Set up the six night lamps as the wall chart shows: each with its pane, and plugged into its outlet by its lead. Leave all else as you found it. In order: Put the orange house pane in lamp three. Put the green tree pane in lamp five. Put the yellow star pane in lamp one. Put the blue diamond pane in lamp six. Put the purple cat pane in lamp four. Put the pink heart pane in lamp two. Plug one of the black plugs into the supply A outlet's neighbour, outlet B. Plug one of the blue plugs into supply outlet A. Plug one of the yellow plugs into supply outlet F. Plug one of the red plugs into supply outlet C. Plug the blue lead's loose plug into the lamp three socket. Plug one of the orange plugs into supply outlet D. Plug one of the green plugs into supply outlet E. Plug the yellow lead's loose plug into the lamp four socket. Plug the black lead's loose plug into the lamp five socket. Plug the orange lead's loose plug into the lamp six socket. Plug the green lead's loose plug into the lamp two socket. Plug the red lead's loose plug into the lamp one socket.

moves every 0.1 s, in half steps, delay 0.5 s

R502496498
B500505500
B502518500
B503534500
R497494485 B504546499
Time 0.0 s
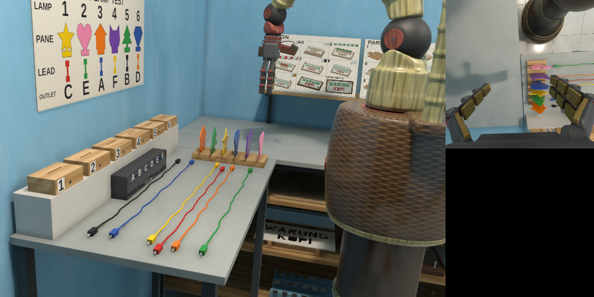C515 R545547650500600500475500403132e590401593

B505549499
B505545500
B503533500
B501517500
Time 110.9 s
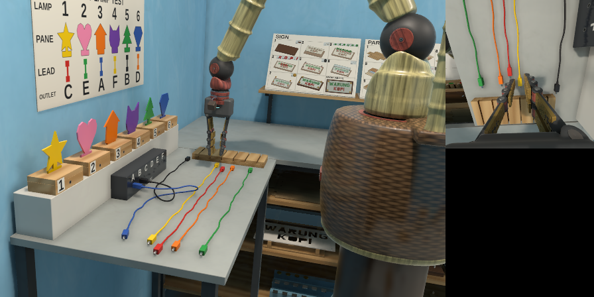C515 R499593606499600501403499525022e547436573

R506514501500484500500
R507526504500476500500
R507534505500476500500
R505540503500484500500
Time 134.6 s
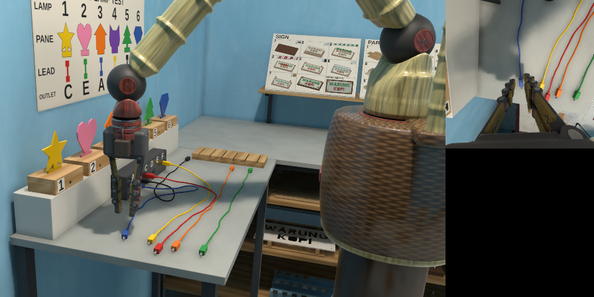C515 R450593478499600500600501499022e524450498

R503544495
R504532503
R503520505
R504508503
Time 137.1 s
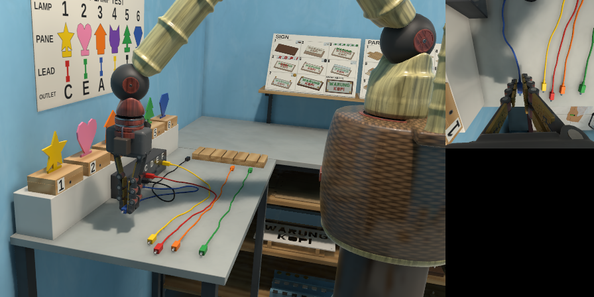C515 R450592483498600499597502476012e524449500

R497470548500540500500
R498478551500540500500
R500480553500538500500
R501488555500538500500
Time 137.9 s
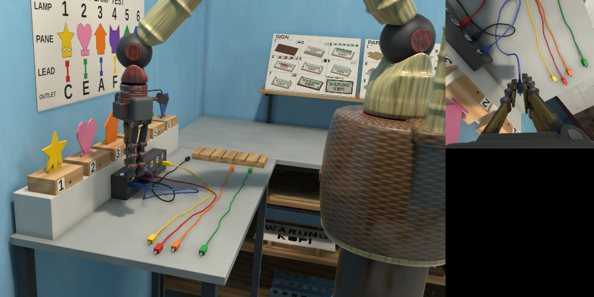C515 R449577500499600500568501427012e528437511

R498496561502538500500
R498496561502538502500
R498496561500538502500
R498496561500538500500
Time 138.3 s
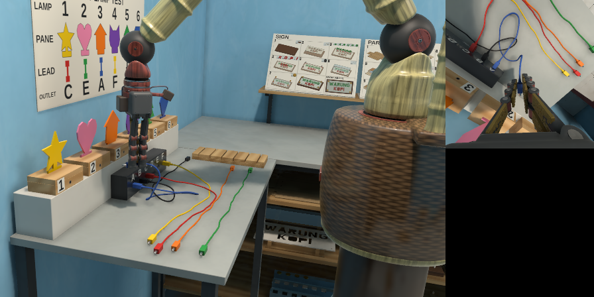C515 R449576512499600500545500411012e528436517

R498496561500540500500
R498496561500540500500
R499498559500536502500
R491508547502528500500
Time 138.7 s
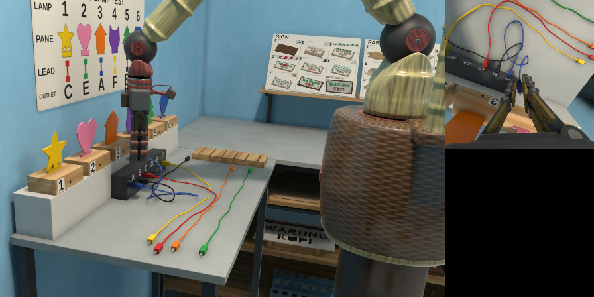C515 R448576525498600501517501402012e528436524

R483518535502520500500
R484514517
hold
hold
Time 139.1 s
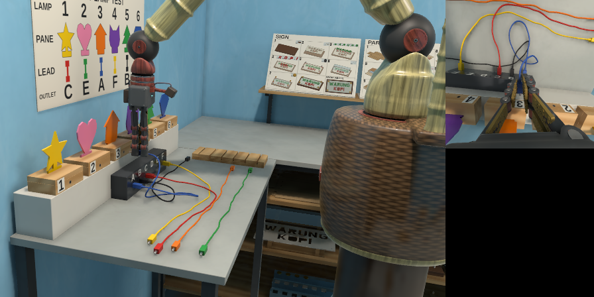C515 R447576539498600500486500401012e527437532

R506494501
hold
hold
hold
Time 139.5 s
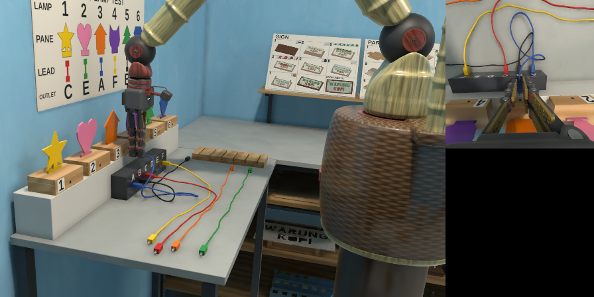C515 R444579544498600501477501403012e525441534

hold
R495496505
R488498508
R486498507
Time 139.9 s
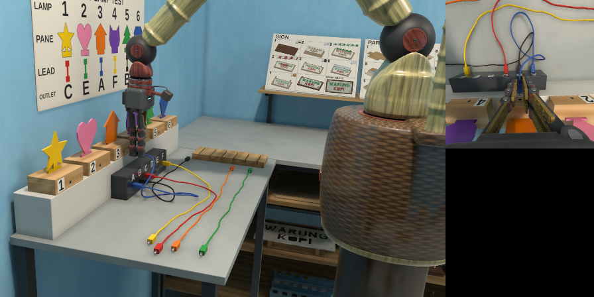C515 R444579544498600501477501403012e525440534

R489498504
R489494504500502502500
R489496504
R487496506
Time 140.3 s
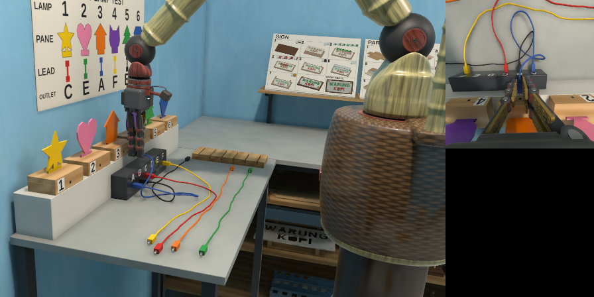C515 R443579545498600501477501403012e525441534

R484496507
R482496509
R480496508
hold
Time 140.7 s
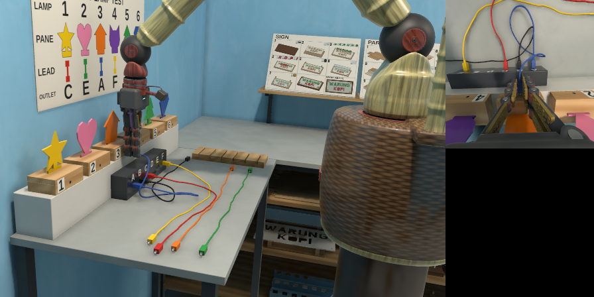C515 R441579545498600501476501403012e523443535

hold
R491496504
R495496503
R500496502
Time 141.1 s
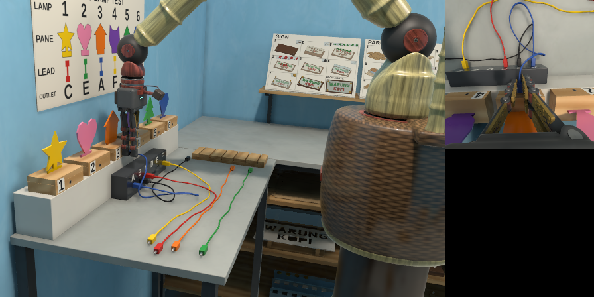C515 R439579546499600501477501403012e522445535

R504496501
hold
hold
R504496503500500500514
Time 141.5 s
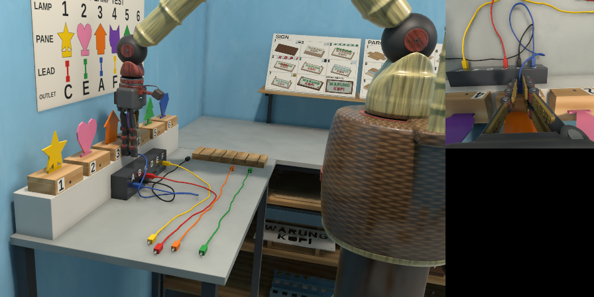C515 R439579546499600501477501403012e521446535

R504496503500500500510
hold
hold
hold
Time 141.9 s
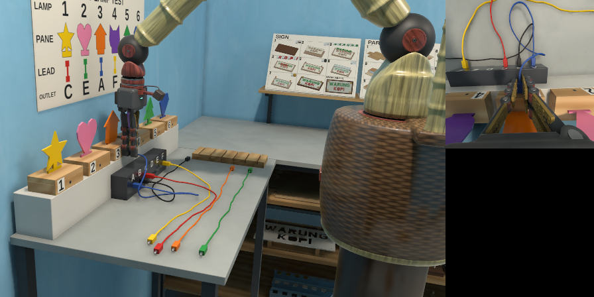C515 R439579546498600501477501403012e522444535

hold
hold
hold
R510468492500496500500
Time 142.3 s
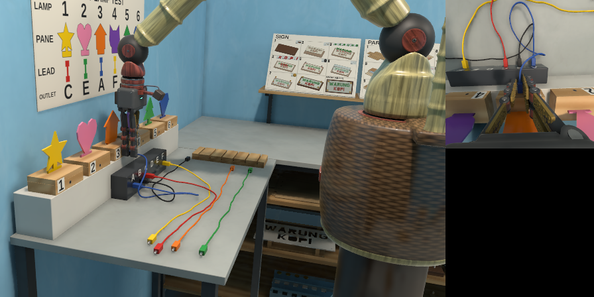C515 R439579546498600501477501403018e522444535

R520444482498490500500
R531446457500478502500
R543474435500468500500
R546490423500462498500
R544494423500462498500
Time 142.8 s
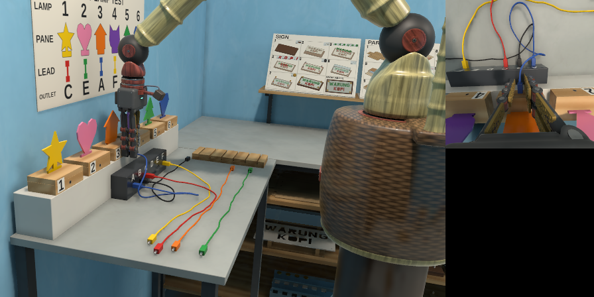C515 R439579546498600501477501403022e522444535

R543498425498462498500
R543496425498460500500
R545496425498460500500
R546496423500462500500
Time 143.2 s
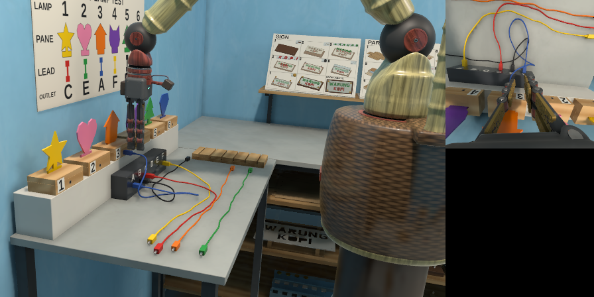C515 R446571535497600501494501400022e528435530

R546496423500462498500
R544496423500462498500
R543498425498462500500
R545498425498462500500
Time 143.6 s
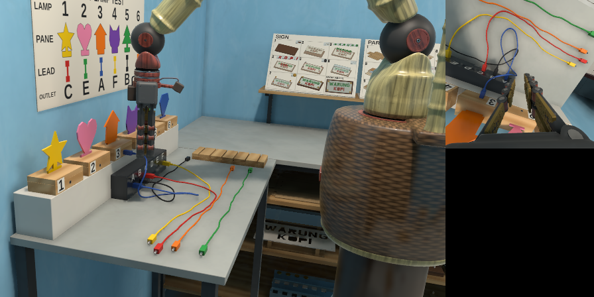C515 R454571518498600500523501403022e532430522

R545500427498462500500
R543504427500460500500
R540514432500460500500
R537526438500462498500
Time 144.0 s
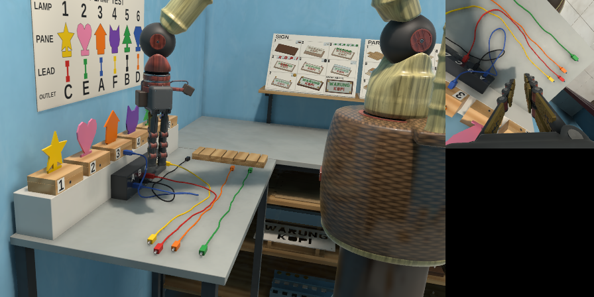C515 R463571501498600501549502413022e536427513

R534538443498462498500
R531550449498462500500
R529558455498462502500
R529564459500462500500
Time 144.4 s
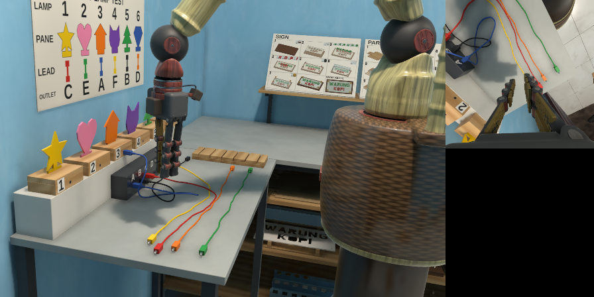C515 R471572485498600501572502431022e541425505

R521554467500468500500
R515540476498478502500
R508518489498488502500
R507502497
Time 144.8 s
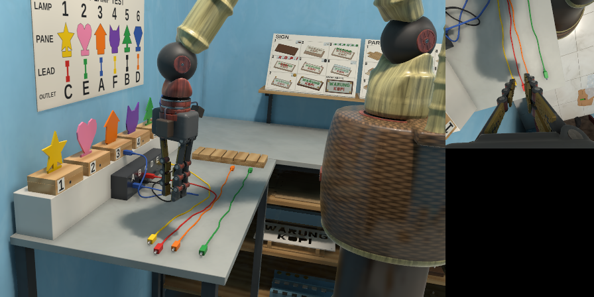C515 R477582473499600500589501453022e540429497

R502494500
hold
R502500500
R503520496
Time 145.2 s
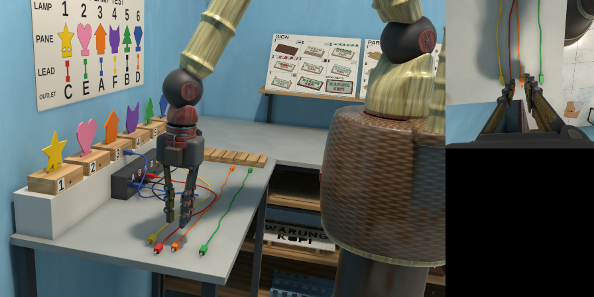C515 R481593466499600500596501472022e537437490

R504542493500498500500
R505550495
R502544498
R502532500
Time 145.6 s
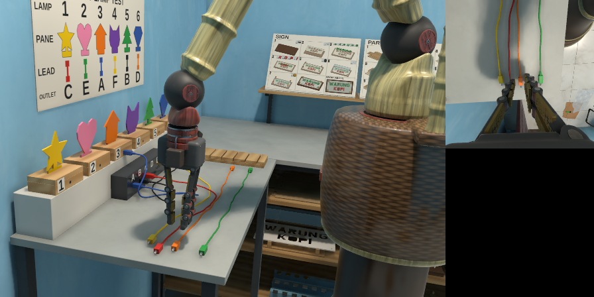C515 R481593466499600500596501474022e537437490

R504520503
R502506502
R502502502500500502478
hold
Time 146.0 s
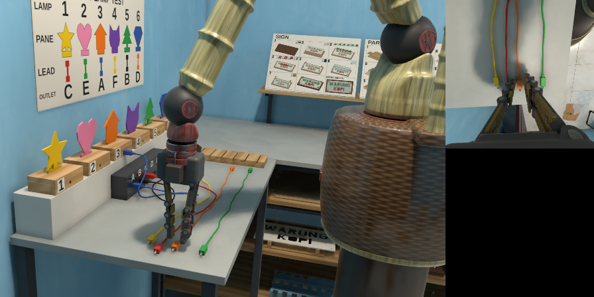C515 R481602465499600500597501474022e535443488

hold
hold
hold
hold
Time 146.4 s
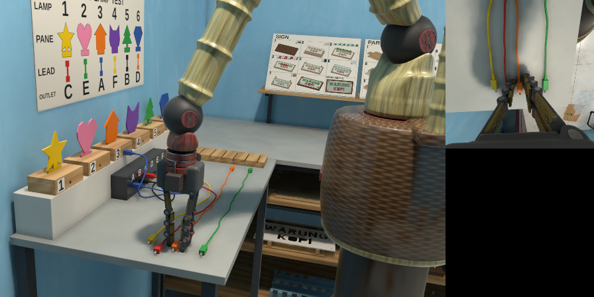C515 R481606465499600500597501474022e533447487

hold
hold
hold
hold
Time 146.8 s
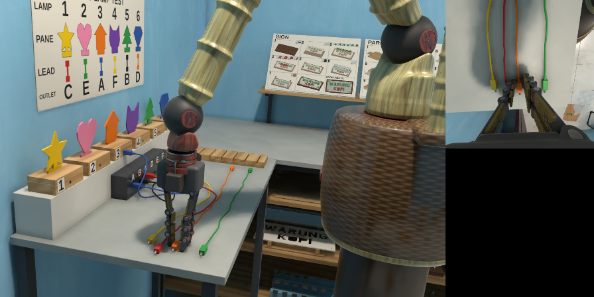C515 R481606465499600500597501474016e533447487

R501468504500506502500
R500432508500514502500
R502398513500522500500
R503388517500530498500
R499388524500536498500
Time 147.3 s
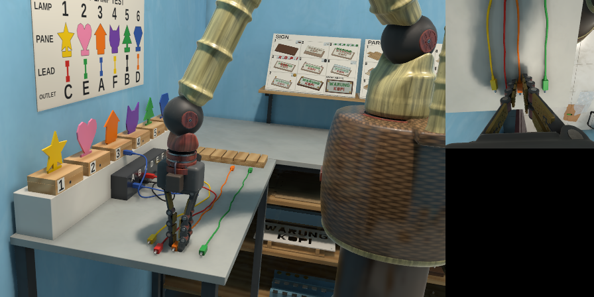C515 R481606465499600500597501474012e533448487

R495398534500538498500
R491422557500538498500
R486446581500538498500
R484472599500538498500
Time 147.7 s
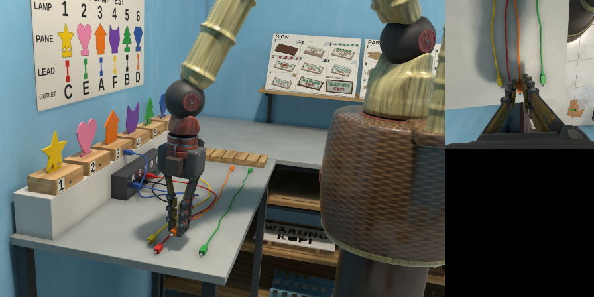C515 R481595466498600500594502466012e537438490

R481486608500536500500
R482496613500536500500
R482498613502536500500
R482496611502534500500
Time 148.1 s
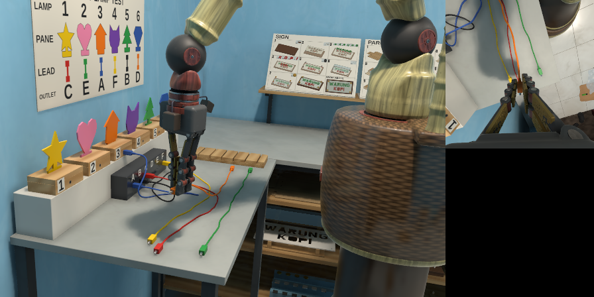C515 R480574473498600500581502442012e544424497

R480496610502534500500
R480496610502536500500
R480496612502536500500
R482496613502534500500
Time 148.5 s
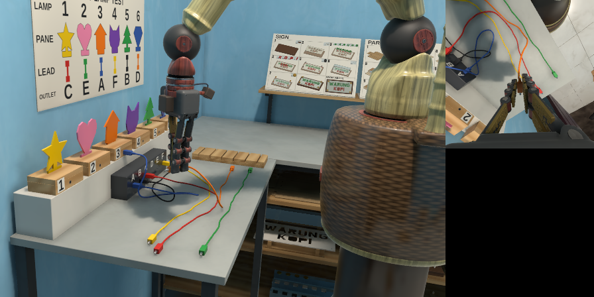C515 R476571496499600499563500422012e544421510

R482498611502534502500
R481506608502536502500
R481518604502538500500
R484542591502538500500
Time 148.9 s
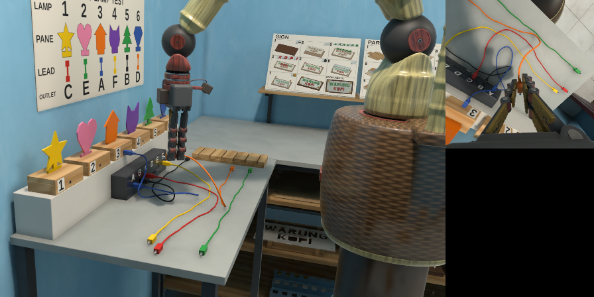C515 R472571522499600500538500407012e541422525

R488568573502538500500
R491590555502536502500
R491594543502534502500
R486582530502524502500
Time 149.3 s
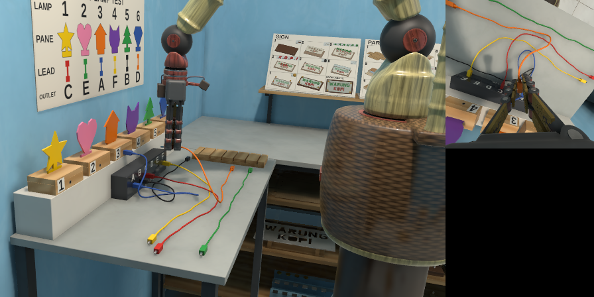C515 R468572545498600500513500401012e538426537

R480560520502514502500
R486530509
R495508503
hold
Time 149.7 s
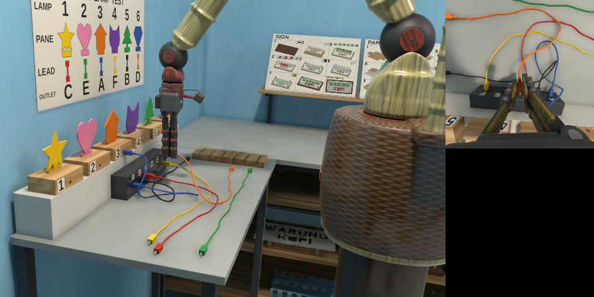C515 R465585559499600500489500401012e532436543

R504496499
hold
hold
hold
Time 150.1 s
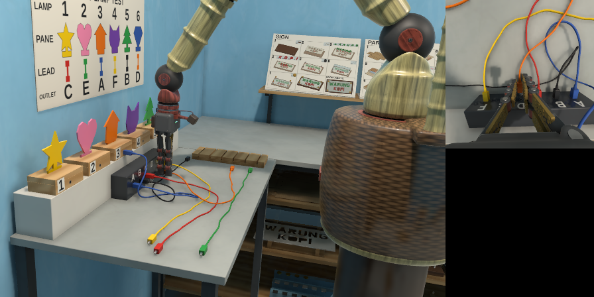C515 R461599564499600501476501403012e526447547

hold
R496496501
R489496502
R487496504
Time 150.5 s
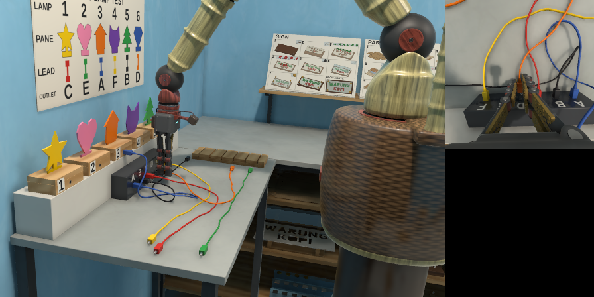C515 R461599563498600501477501403012e526447547

R489498506
R489496506
R489496504
R487498504
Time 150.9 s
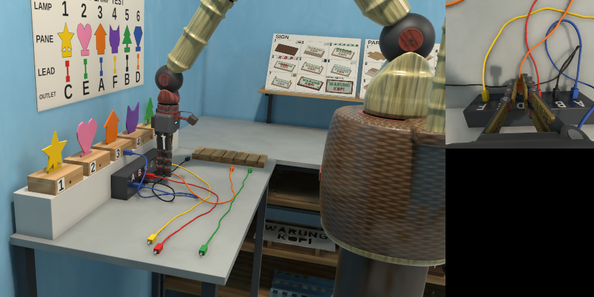C515 R461599563498600501477501403012e526447547

R485496505
R482498507
R480498506
R483498505
